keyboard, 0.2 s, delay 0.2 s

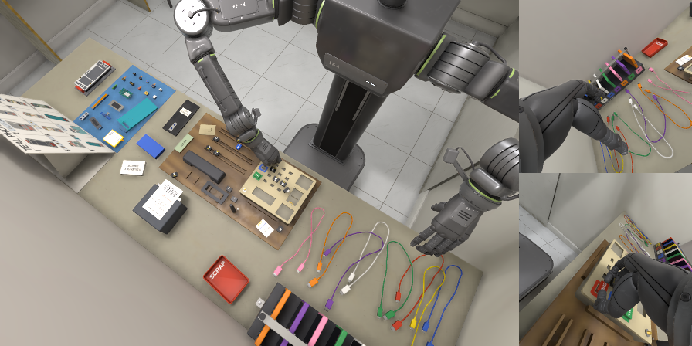R 8 864 383, 0 100 0, 83 0 -56, 9, tips 15 24 90, 15 53 93, 6 38 54, -9 36 48, -18 35 44. L 347 609 105, 0 100 0, 58 0 81, 81, tips 13 10 103, 18 -89 104, 3 -90 105, -11 -90 102, -24 -88 86. Base. Camera 1738, -3 93 36, 100 3 0

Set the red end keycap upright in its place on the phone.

R> x1 thumb 0 -4 2 index 0 5 2
